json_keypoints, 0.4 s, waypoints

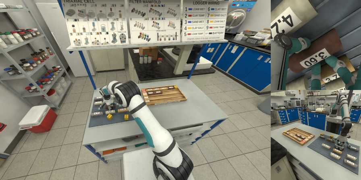R 650 321 896, 14 -1 -99, 99 0 14, 37, tips 0 -29 147, 112 -36 129, 15 21 147, -14 20 147, -113 -37 129. Base. Camera 25 174 1663, 72 -14 -68, -18 -98 0
{"arm": {"points": [632.9, 321.9, 1014.4, 621.5, 321.3, 891.7, 677.7, 321.2, 899.6], "thumb": [0.0, -28.9, 147.0], "index": [112.3, -36.3, 129.4], "middle": [14.9, 20.7, 146.7], "ring": [-14.2, 20.2, 147.2], "little": [-112.9, -36.8, 129.1]}, "base": [0.0, 0.0, 0.000]}

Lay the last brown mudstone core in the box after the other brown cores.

{"arm": {"points": [632.6, 322.0, 1014.1, 630.4, 321.4, 892.6, 668.2, 321.4, 898.0], "thumb": [0.0, -2.1, 132.8], "index": [103.5, -33.4, 137.2], "middle": [2.2, 1.4, 135.6], "ring": [-2.7, 2.3, 135.5], "little": [-104.1, -33.5, 136.9]}, "base": [-0.1, -0.1, 0.000]}
